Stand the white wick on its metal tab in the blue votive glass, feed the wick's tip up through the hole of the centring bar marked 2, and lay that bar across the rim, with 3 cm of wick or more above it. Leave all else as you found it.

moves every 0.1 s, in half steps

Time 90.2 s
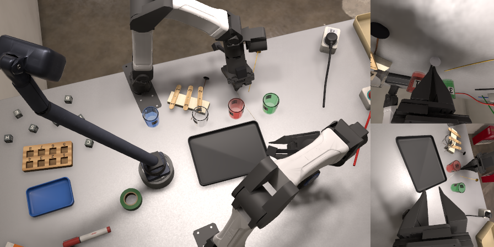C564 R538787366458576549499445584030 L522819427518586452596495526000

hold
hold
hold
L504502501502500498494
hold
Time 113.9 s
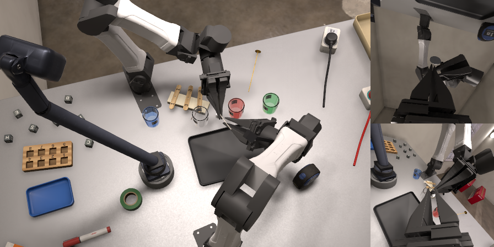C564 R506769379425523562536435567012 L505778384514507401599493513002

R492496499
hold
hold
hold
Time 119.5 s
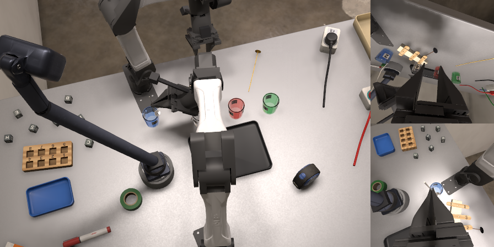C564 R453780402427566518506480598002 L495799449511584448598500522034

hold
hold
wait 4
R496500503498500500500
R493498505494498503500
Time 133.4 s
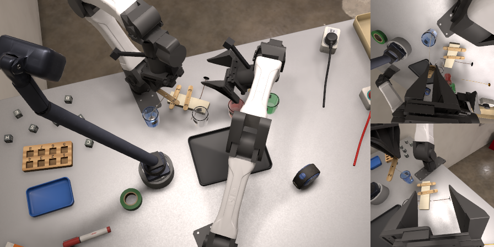C564 R492783429416547527527494596075 L462781407515593467554520581014

L497502496
hold
L498504500
L496510501
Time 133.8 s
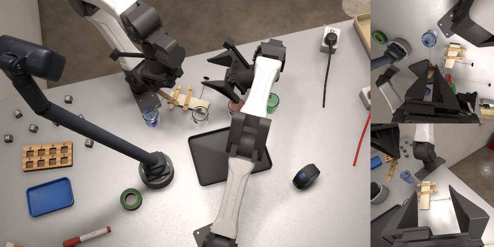C564 R492783429416547527527494596075 L461781407515593467554520581014

L494512499
hold
L500504498
hold
hold
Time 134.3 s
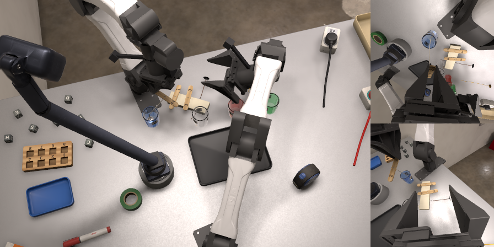C564 R492783429416547527527494596075 L460783406515593467554520581014

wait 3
L498504500
L498508500
L494514499
L492518497500496498500
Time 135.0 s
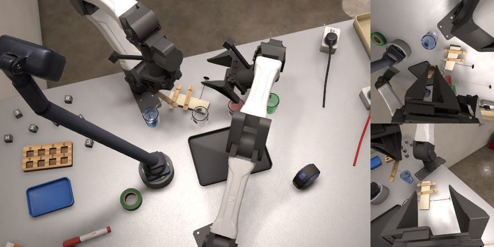C564 R492783429416547527527494596075 L460784406515593467554520582014

L485524496497490496500
L483530494497484494500
L481534492501478496500
L481534491503474496500
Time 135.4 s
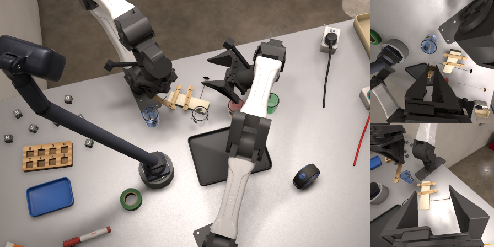C564 R492783429416547527527494596075 L456789405520593469546518587014

L478532489505470495500
L478532489509468495500
L480530489509468493500
L483532490509468491500
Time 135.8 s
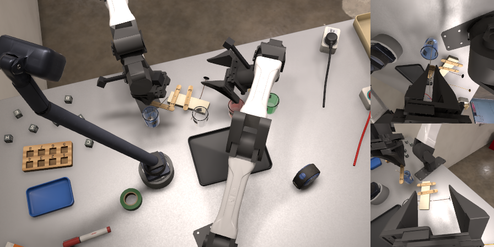C564 R492783429416547527527494596075 L452795403529594479527513595014

L485532494507474491500
L489528495507480491500
L492522499505488493500
L494514501503492496500
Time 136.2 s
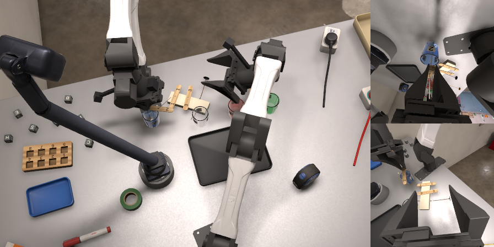C564 R492783429416547527527494596075 L449801402536593488514508599014

hold
hold
hold
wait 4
L498504502
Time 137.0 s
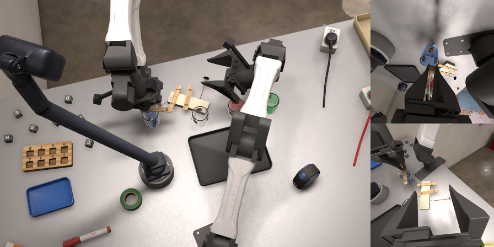C564 R492783429416547527527494596075 L449801402537592489512507599014

L496504503500502498500
L491504505499502496500
L487506506499504496500
L485508506499504496500
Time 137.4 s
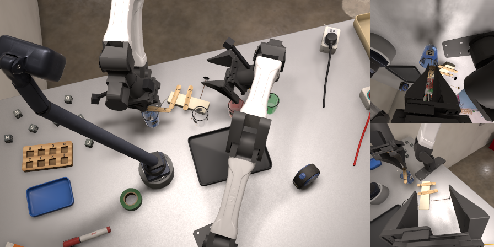C564 R492783429416547527527494596075 L447802402538592488514507599014

L484508504499504494500
L486508504499502494500
L490510501501502494500
L492512503501504494500
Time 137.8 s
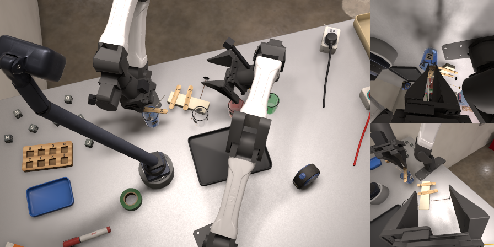C564 R492783429416547527527494596075 L444804402541590487516507598014

L492512503501504492500
L494510503501502494500
L498506500501502496500
hold
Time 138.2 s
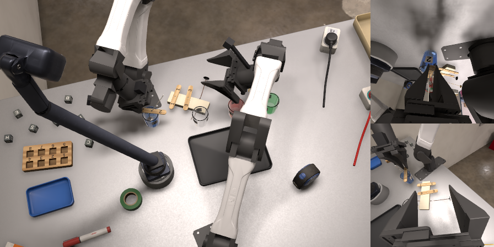C564 R492783429416547527527494596075 L443805403543589486519506598014

L500502500500500498500
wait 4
L502502502
hold
hold
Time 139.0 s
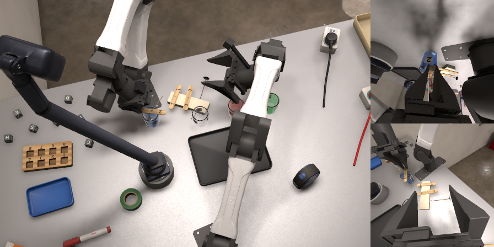C564 R492783429416547527527494596075 L443805403544589486518506598014

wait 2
L498502500
L496504501500502498500
L496508501500504498500
L496510501500504500500
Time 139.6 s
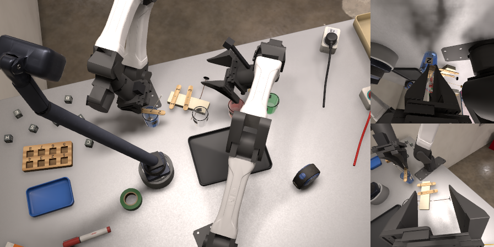C564 R492783429416547527527494596075 L442806403544589486520506598014

L496508501
L498504500500502500500
L498504500
hold
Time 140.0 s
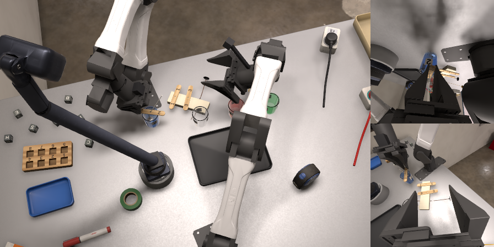C564 R492783429416547527527494596075 L442806403544589485521506598014

hold
hold
hold
L498504500500500500514
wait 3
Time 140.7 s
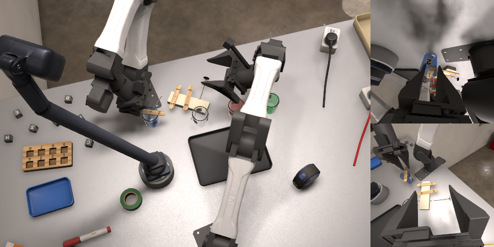C564 R492783429416547527527494596075 L442807403544589485521506598028

L496502501
L492498501
L484492500500502500540
L473482496500508500540
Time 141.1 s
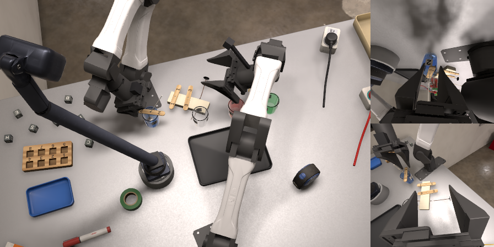C564 R492783429416547527527494596075 L440806402544588484522507597045

L464474489500518502540
L460472489502528500500
L459474483502534500500
L457472478502540500500
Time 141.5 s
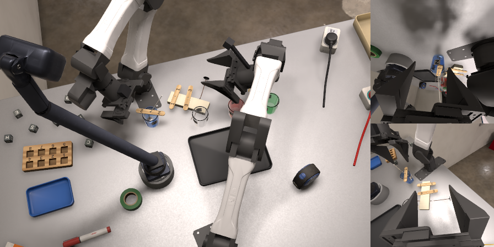C564 R492783429416547527527494596075 L432800399540589476541506591075

L461476479500536500500
L467482482500528502500
L478490489500516502500
hold
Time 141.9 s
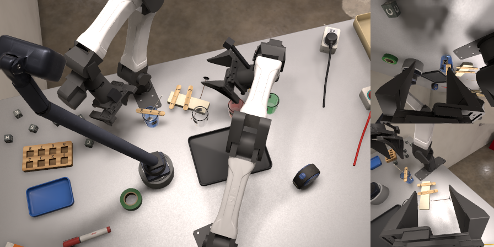C564 R492783429416547527527494596075 L427797396535589470556506583075

L496496499500502500500
L498498498
hold
hold
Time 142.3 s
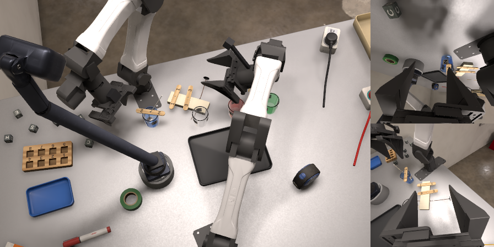C564 R492783429416547527527494596075 L427797396535589470556506583075

hold
hold
hold
hold
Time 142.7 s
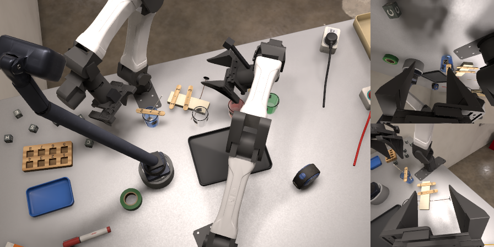C564 R492783429416547527527494596075 L427797396535589470556506583075

done
